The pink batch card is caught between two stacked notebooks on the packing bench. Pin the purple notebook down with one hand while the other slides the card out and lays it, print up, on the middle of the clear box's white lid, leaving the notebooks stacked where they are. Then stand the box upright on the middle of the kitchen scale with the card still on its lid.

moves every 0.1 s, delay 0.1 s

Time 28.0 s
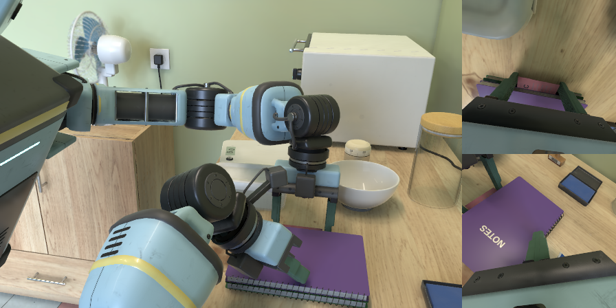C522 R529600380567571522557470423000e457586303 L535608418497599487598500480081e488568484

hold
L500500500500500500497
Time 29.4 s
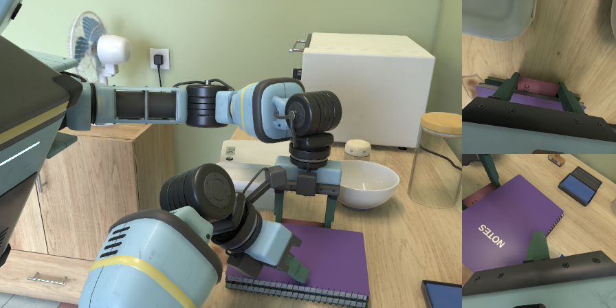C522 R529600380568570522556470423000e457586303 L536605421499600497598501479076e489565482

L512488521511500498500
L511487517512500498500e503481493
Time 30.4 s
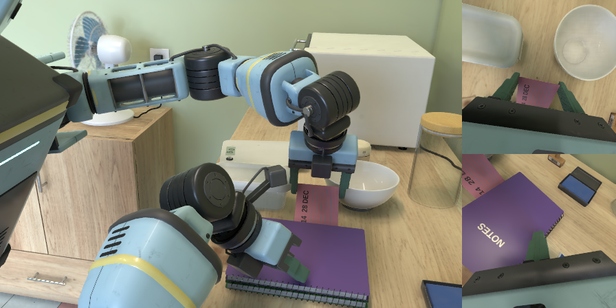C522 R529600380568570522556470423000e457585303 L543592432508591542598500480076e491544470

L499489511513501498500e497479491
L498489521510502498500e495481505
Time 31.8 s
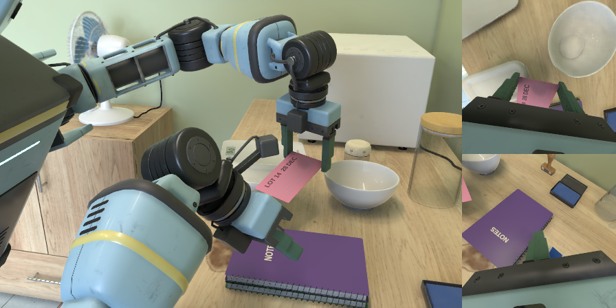C522 R524587375568570521553472420000e458580300 L540584446508599513572503431075e481535493

R480487479503504500500 L491502502494517507500
R480487479503504500500 L491502502494517507500
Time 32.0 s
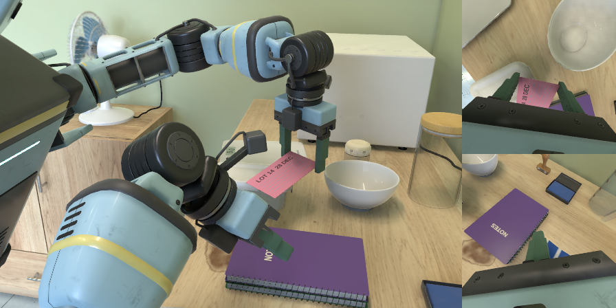C522 R519583370569569521550474417000e455580294 L537584447504600507560503420075e480536497

R481487479503504501500 L491501503494517506500
R480487479503504501500 L490501503495518506500
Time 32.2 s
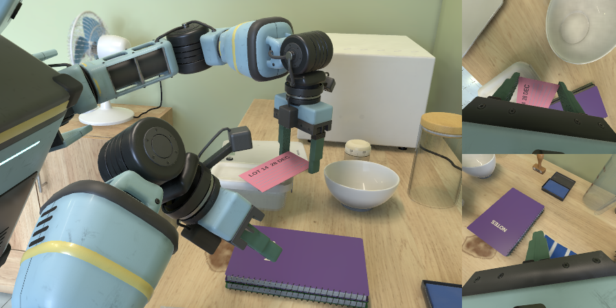C522 R515581366570569520548476416000e454579292 L536585447501600504552503415075e479537498

R480487479503505500500 L491502502495518506500
R481487479503505500500 L491503502496518506500
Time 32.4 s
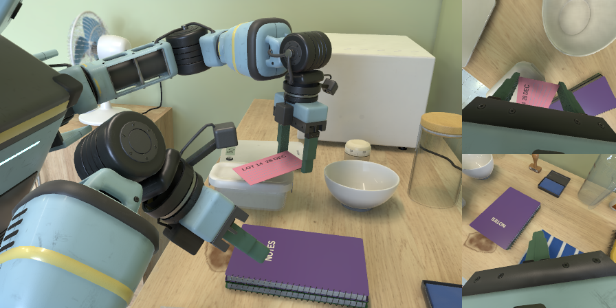C522 R510577361570568519545478413000e450579287 L533585448496600499537501407075e479539500

R481487479502504500500 L492503503498518505500
R481487480502504500500 L493503503499518505500
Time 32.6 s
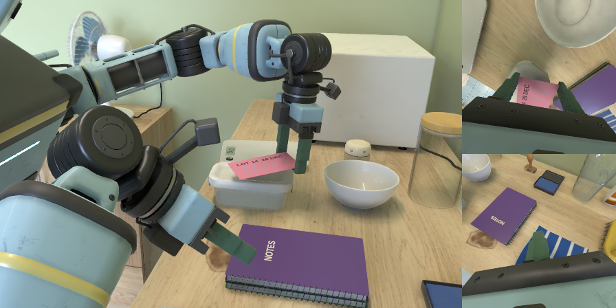C522 R507575357571568519543480412000e449578285 L532585448492600498527500404075e478540501

R482488481503504500500 L493504503499518505500
R485490483503503501500 L493505503499518504500e500499500
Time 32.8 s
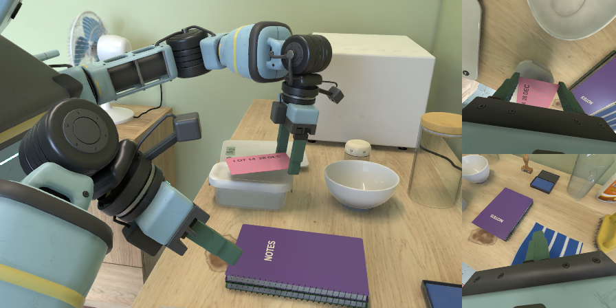C522 R502573353572567518540481410000e447577282 L530586449489599499513501401075e479540501

R487492486502502501500 L494504503500517504500e500498499
R489493489501502500500 L495503503500515503500
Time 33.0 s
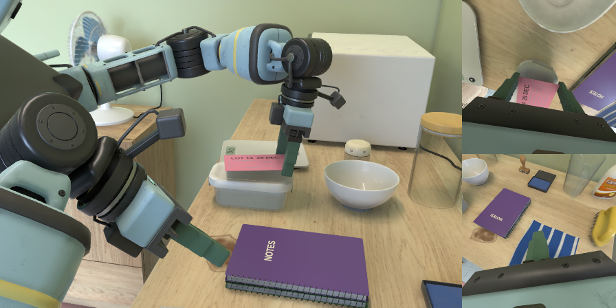C522 R499570350572567518538484409000e445577279 L529587450486599500500500400075e479540501

R492494492501502500500 L496503502500512503500
R495496494 L497502502500508502500
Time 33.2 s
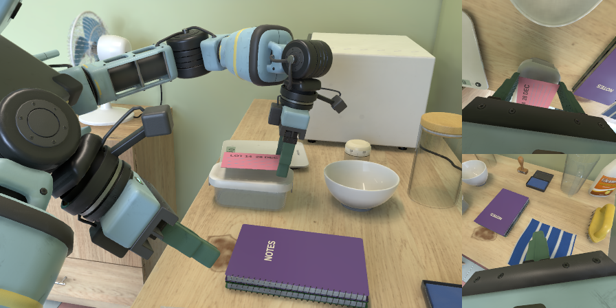C522 R496569347572567517536484408000e442576276 L527588450483599502487500401075e479541500

R498498497500501500500
L500500500500501500500
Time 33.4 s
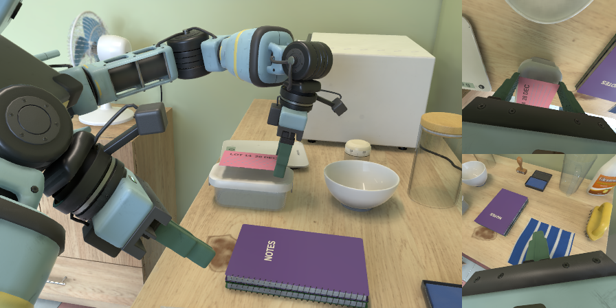C522 R496568346572567517536484408000e442576276 L527588451483598503484500401075e479541500

R500500500
hold
hold
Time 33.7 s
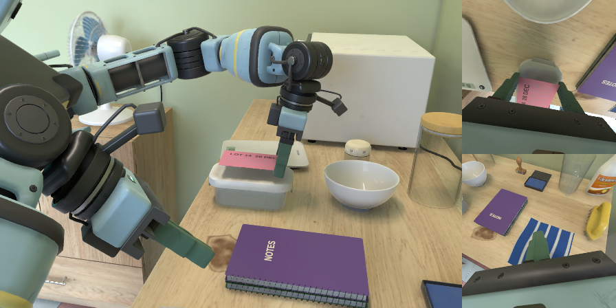C522 R496568346572567517536484408000e442575276 L527588451483598503484500401075e479541500

L500501500499500498500
L499503500499500497500
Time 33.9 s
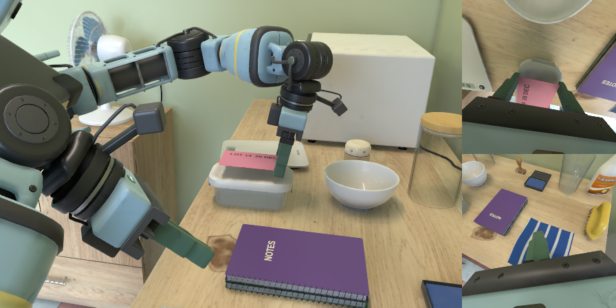C522 R496568346572567517536484408000e442575276 L527588451484599502484500401075e479541501

L499504500500501497500
L499504500500501496500
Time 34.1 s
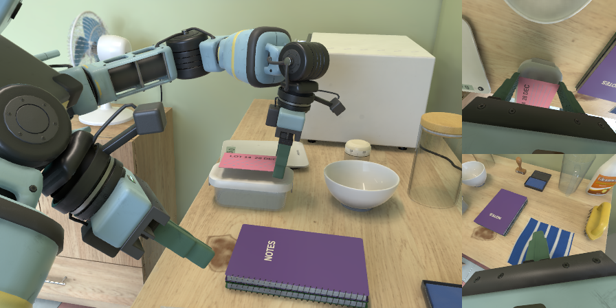C522 R496568346572567516536484408000e442575276 L527589451486599502484500401075e478541502

L500504500499500496500
L500504500499500496500
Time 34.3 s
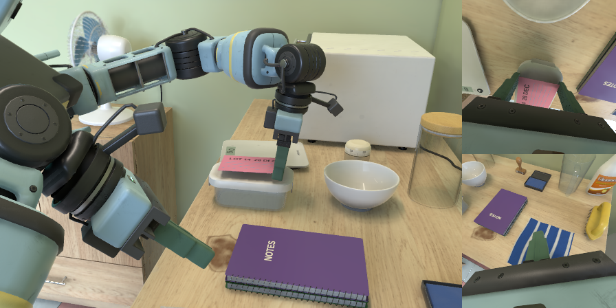C522 R496568346572567516536484408000e442575276 L527590451490599502483500401075e477542503

L499504499500501497500
L500504499500501497510
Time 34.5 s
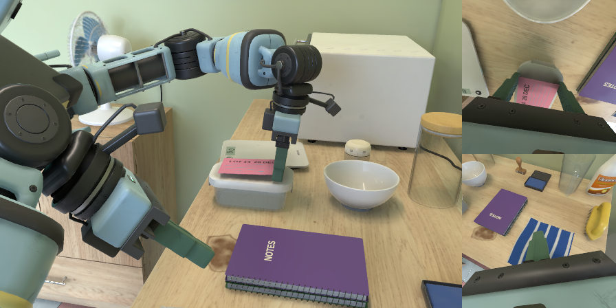C522 R496568346572567516536484408000e442575276 L527591450492600502483500402075e477542504

L500503500
hold
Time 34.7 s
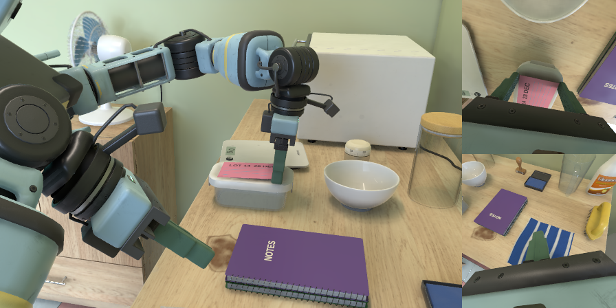C522 R496568346572567516536484408000e442575276 L527592450494600502482500402085e476542505

hold
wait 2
L500494500499500496512
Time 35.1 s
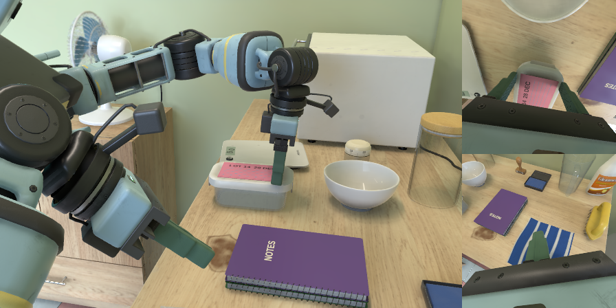C522 R496568346572567516536484408000e442575276 L527592450494600502482500402085e476542505

L499489500499500492517
L496490501498500488500
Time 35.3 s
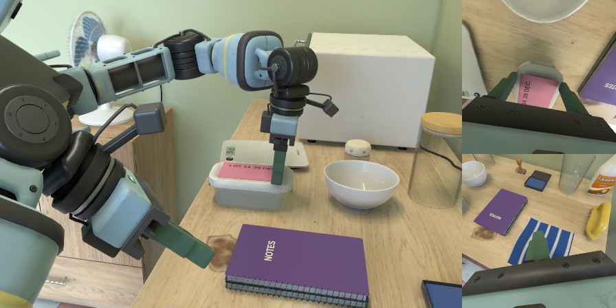C522 R496568346572567517536484408000e442576276 L527591450496600501482500402086e476542506

L493495501498500486506
L490499501497500484500
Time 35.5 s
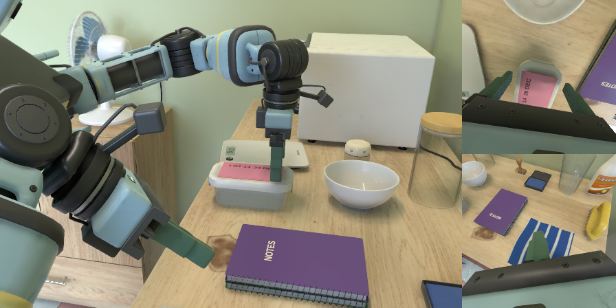C522 R496568346572567517536484408000e442575276 L526588451504600500482500402102e473542509

L488501500496500482503
L488501501496500481500
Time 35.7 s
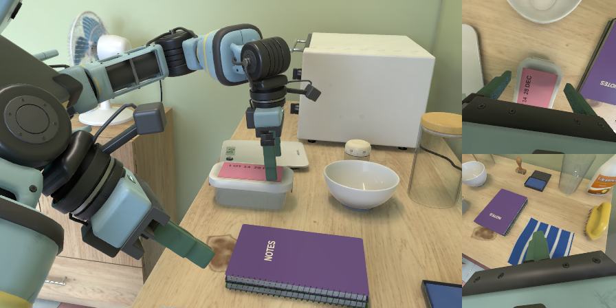C522 R496568346572567517536484408000e442576276 L524588451519598497482500402110e466544516

L488501501497500482500
L488501501497500482500
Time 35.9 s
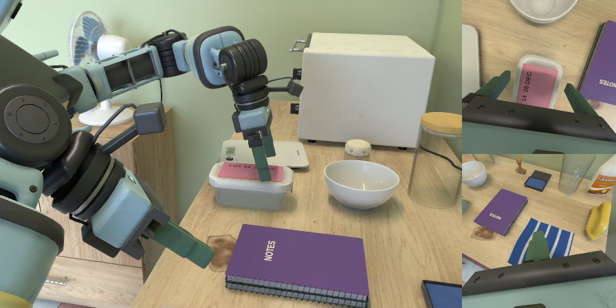C522 R496568346572567517536484408000e442576276 L521588451533594494483500402110e461546521

R500500500 L488501501497500482500
L488500501497500483500
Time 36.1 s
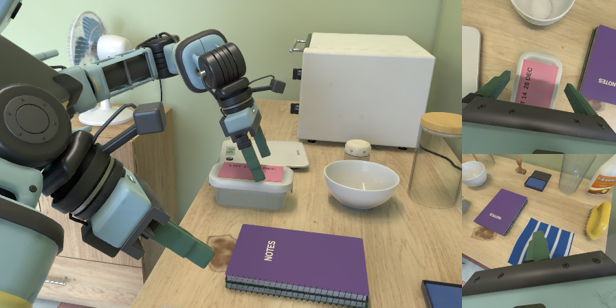C522 R496568346572567517536484408000e442576276 L519588452543590493483500401110e459547523

L490500501497500486500
L493500501498500489500
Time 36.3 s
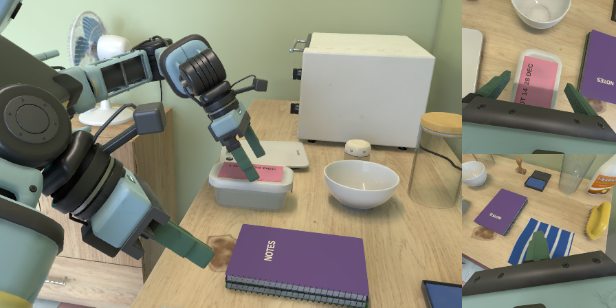C522 R496568346572567517536484408000e442575276 L516588452556582490483500401110e452550528

L495500501499500493500
L497500500
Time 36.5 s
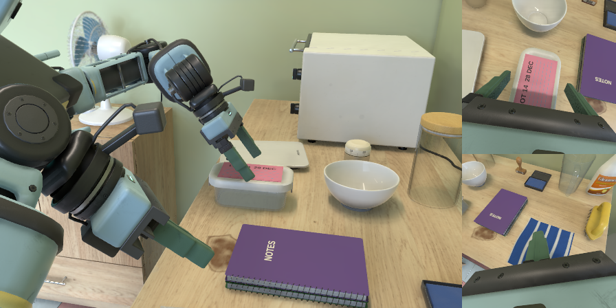C522 R496568346572567517536484408000e442575276 L515588452562578489483500401110e450552530

L499500500500501499500
hold
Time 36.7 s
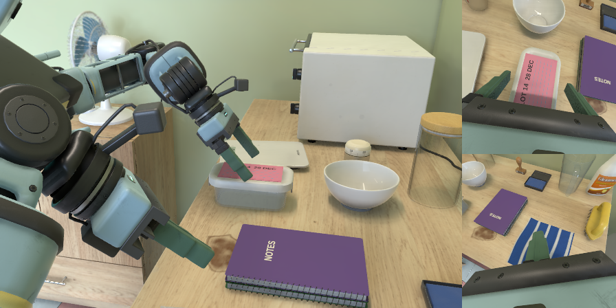C522 R496568346572567517536484408000e442575276 L514588452563577489483500401110e450552530

L500501500500500500500
hold
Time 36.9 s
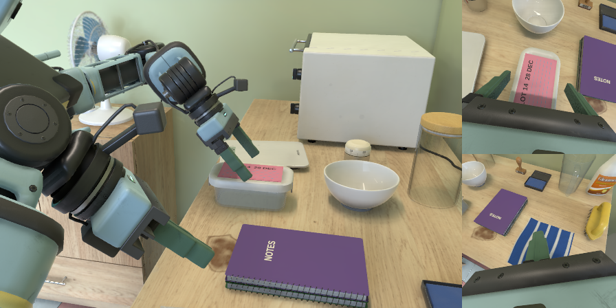C522 R496568346572567516536484408000e442575276 L514588452564576489482500402110e450552530

hold
L501507501
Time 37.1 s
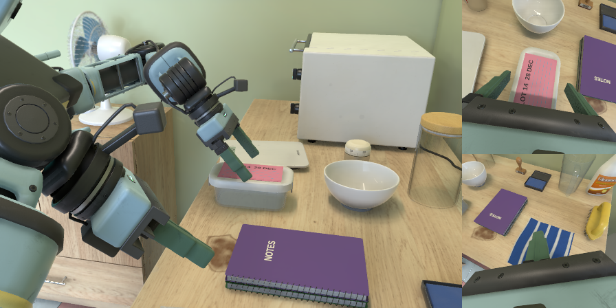C522 R496568346572567516536484408000e442575276 L514588452564576489482500402110e450552530

L502515501500500500497
L502518501
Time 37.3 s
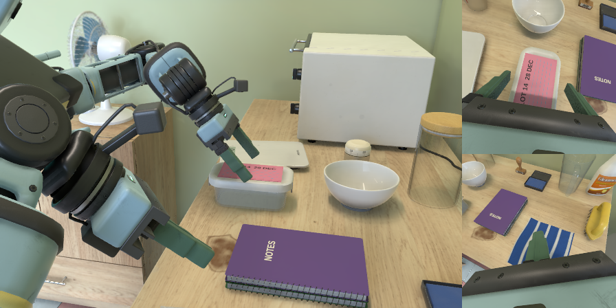C522 R496568346572567516536484408000e442575276 L514589452564576489482500402110e450552530

L501515500500500500497
L500509500
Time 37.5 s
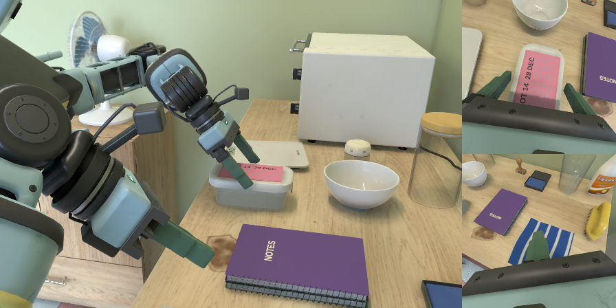C522 R496568346572567516536484408000e442575276 L515594453564576489483500402104e450554530

hold
hold
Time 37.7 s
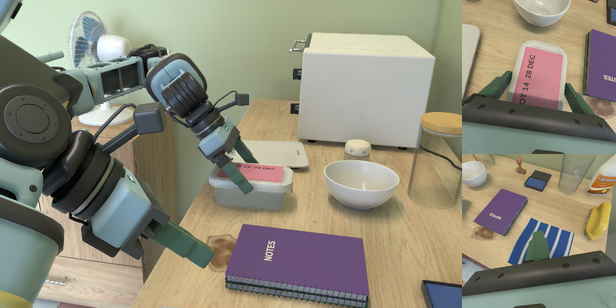C522 R496568346572567516536484408000e442575276 L515596453563576489482500402104e450554530

L500500500500500500497
hold
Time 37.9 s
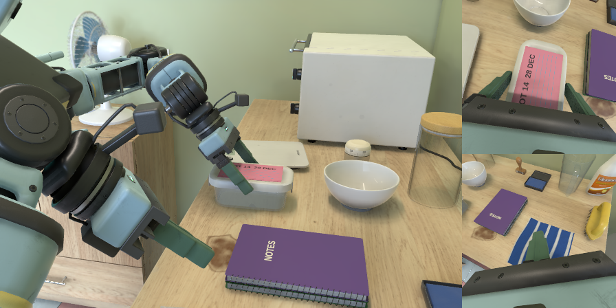C522 R496568346572567516536484408000e442575276 L515596453563576489482500402104e450554530

L500500500500500500497
hold
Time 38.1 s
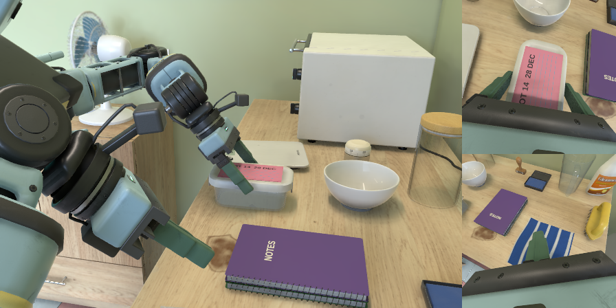C522 R496568346572567516536484408000e442575276 L515596453564576489482500402101e450554530

L500500500500500500497
hold
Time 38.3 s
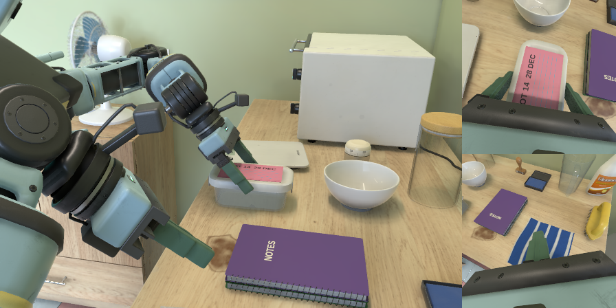C522 R496568346572567516536484408000e442575276 L515596453563576489482500402097e450554530

hold
hold
Re500499500 L501489502e498494501
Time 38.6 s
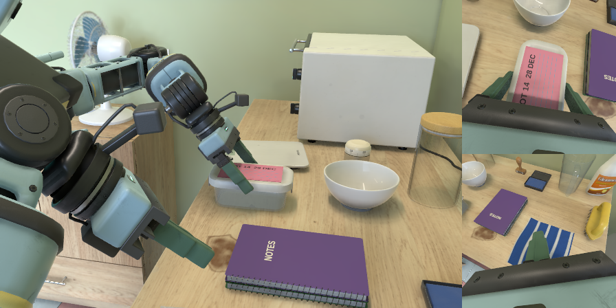C522 R496568346572567516536484408000e442575276 L515596453563576489482500402097e450554530

L501478505
L503469513500499500500
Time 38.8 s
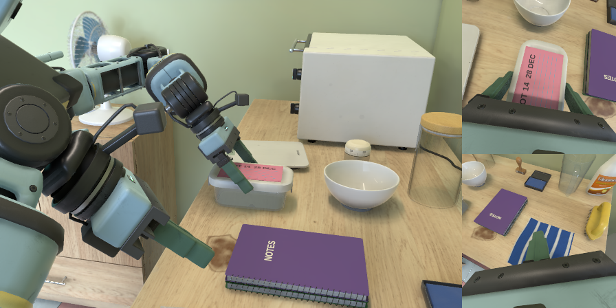C522 R496568346572567516536484408000e442575276 L515593453564576489482500402097e449552530

L506467523500498500500
L510474537500497500500
